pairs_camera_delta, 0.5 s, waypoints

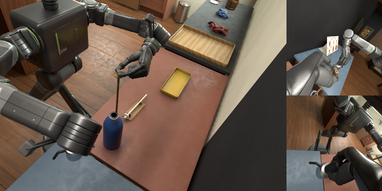R -215 139 590, -15 67 73, -41 -71 57, 23, tips 15 27 125, 21 67 126, 4 63 125, -13 59 121, -28 60 110. L -80 -82 666, -90 43 -4, -37 -73 58, 1, tips 16 -35 124, 16 -58 125, 7 -45 63, -10 -43 56, -22 -42 51. Base. Camera 918, 15 -67 -72

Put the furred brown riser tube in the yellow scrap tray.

R: position x=+1 y=-2 z=+0 grip=-15 thumb thumb_x=+1 thumb_y=+13 thumb_z=-3 index index_x=-1 index_y=-9 index_z=-2 middle middle_x=+0 middle_y=-3 middle_z=-1 ring ring_x=+0 ring_y=+0 ring_z=+0 | L: position x=+74 y=-32 z=+106 rotation rx=+15.2 ry=+7.8 rz=-15.8 grip=-1 thumb thumb_x=+2 thumb_y=-13 thumb_z=-5 index index_x=+2 index_y=+13 index_z=-4 middle middle_x=+0 middle_y=+0 middle_z=+0 ring ring_x=+0 ring_y=+0 ring_z=+0 little little_x=+0 little_y=+0 little_z=+0 | base forward=+0 left=+0 turn_left=+0.0
